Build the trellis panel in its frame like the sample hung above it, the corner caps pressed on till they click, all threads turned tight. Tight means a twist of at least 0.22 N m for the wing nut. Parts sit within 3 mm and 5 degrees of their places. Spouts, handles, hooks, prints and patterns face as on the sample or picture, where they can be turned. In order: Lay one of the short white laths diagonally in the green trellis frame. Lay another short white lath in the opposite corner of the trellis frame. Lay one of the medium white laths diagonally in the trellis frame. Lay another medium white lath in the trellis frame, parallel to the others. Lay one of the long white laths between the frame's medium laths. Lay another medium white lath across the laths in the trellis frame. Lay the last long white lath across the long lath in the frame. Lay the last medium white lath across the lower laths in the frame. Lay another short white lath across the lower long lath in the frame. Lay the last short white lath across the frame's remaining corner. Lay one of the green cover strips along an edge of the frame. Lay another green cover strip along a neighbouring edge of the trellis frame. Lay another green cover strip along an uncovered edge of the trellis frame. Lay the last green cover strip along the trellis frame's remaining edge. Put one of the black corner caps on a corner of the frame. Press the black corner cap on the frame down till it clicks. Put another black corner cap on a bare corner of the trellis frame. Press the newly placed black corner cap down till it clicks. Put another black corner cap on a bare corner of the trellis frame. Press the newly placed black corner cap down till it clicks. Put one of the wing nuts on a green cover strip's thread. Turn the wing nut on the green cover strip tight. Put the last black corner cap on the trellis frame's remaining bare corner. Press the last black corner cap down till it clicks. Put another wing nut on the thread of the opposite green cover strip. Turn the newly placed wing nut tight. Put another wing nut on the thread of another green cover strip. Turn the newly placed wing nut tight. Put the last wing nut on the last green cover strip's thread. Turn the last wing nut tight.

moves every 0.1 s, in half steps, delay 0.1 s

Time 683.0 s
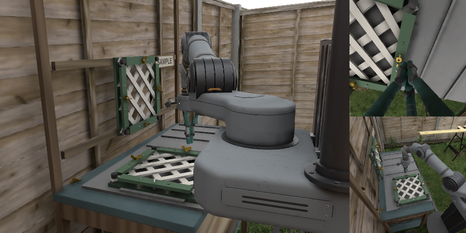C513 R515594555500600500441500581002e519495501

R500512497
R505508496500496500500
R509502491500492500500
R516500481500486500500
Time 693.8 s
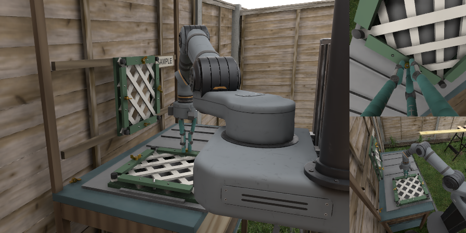C513 R511599548500600500428500430017e517491500

R500500497500588500500
R502500496500554500500
R502500496500518500500
hold
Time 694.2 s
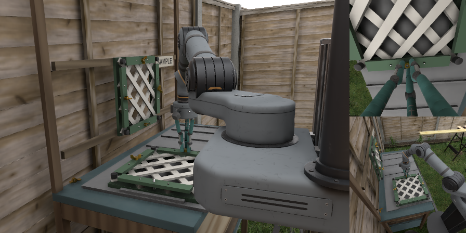C513 R511599548500600500404500473017e516491500

hold
R500500497498536501500
R500500497498570501500
R500500497500582500500
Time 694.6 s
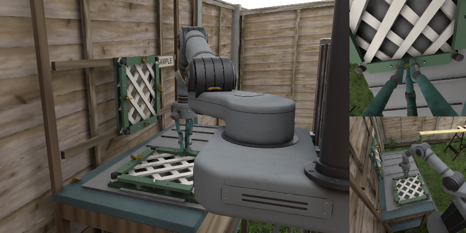C513 R511599548500600500401500485017e516492499

R500500497498584501500
R500500497498584501500
R499500496500578500500
R499500496500550500500
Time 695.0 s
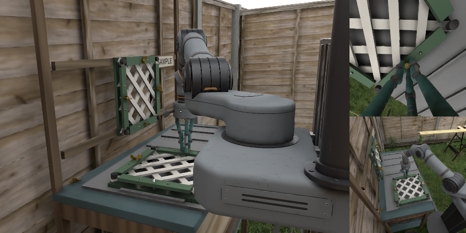C513 R511599548500600500411500546017e515494499

hold
hold
hold
R499500496500538503500
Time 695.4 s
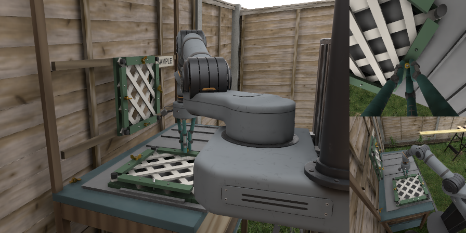C513 R511599548501600500423500564017e515494498

R499500496500572503500
R499500496500584500500
R498500497500586500500
R498500497501588502500
